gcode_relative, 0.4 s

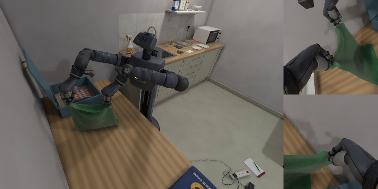R 702 -131 1145, 13 0 -99, 99 2 13, 0, tips 14 43 124, 21 48 125, 4 54 127, -13 47 122, -27 49 110. L 585 46 1144, 13 0 -99, -88 45 -11, 0, tips 15 -47 123, 22 -58 128, 4 -41 122, -13 -47 122, -28 -49 109. Base. Camera 1021 483 1690, -70 -35 -62, -51 86 9

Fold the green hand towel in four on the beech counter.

T1 G91 G1 X-2.9 Y3.9 Z49.2 A1.4 B-3.9 C-5.0 S0.0
T2 G91 G1 X25.7 Y20.0 Z49.2 A2.0 B-4.0 C-7.2 S0.4
